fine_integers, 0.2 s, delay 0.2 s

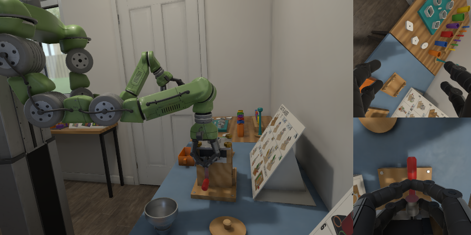R 611 -119 137, 0 0 -100, -97 26 0, 0, tips 18 -6 142, 18 3 141, -18 15 146, -18 -16 146. L 513 431 328, 52 27 -81, 72 38 59, 98, tips 19 57 147, 18 -57 147, -18 -57 147, -18 57 147. Base. Camera 544 -840 466, -3 98 -21, 100 1 -8
61140,-11935,13745,19116,-24894,-28,0,1845,-649,14182,1842,328,14085,-1842,1493,14563,-1842,-1558,14577,51286,43095,32759,14008,23304,7536,9772,1883,5698,14658,1842,-5675,14690,-1842,-5659,14702,-1842,5670,14671,0,0,0

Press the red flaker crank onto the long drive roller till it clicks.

61161,-11920,13912,19133,-24910,-22,1809,1845,-1669,14649,1842,1696,14674,-1842,1520,14684,-1842,-1493,14709,51265,43097,32769,14006,23301,7543,9803,1878,5713,14655,1842,-5708,14686,-1842,-5691,14698,-1842,5701,14668,3,14,3
